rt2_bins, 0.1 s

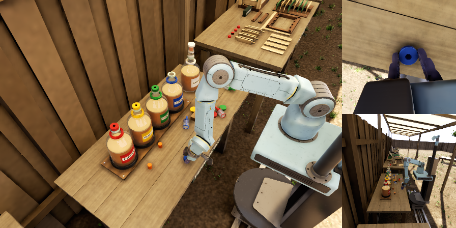R 444 308 35, 31 14 -94, 42 -91 0, 37. Base. Camera 149 845 1050, 39 -55 -74, -83 -55 -3

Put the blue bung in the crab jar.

0 128 128 130 128 128 128 178 128 128 128
